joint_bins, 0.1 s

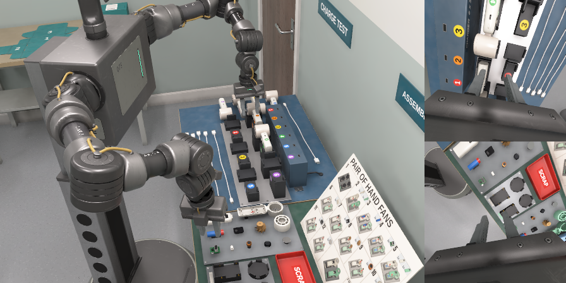R joints 103 56 -115 121 -66 -1 -116, 444 -336 204, 6 12 -99, 100 -1 6, 32. L joints 92 56 -113 118 -67 -9 -100, 430 356 145, 4 -4 -100, -94 -34 -2, 42. Torso joints 816. Base. Camera 717 -1147 1105, -24 78 -58, 97 24 -8

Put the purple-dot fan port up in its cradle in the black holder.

128 128 128 128 128 128 128 73 128 142 126 131 129 126 116 104 128 128 128 128
